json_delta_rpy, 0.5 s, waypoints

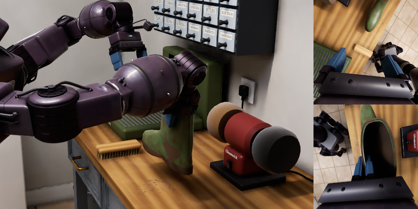R 641 177 228, -35 34 -87, 70 71 0, 5. L 421 414 309, 36 -26 -90, -44 -89 8, 94. Camera 1011 -911 614, -34 90 -29, 93 36 1

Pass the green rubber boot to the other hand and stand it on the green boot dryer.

{"right": {"position": {"x": -55.7, "y": 85.1, "z": 8.9}, "rotation": {"roll": 0.7, "pitch": 0.0, "yaw": -0.5}, "grip": 0.00}, "left": {"position": {"x": 69.4, "y": -25.3, "z": -17.4}, "rotation": {"roll": -4.5, "pitch": -15.6, "yaw": -14.3}}}
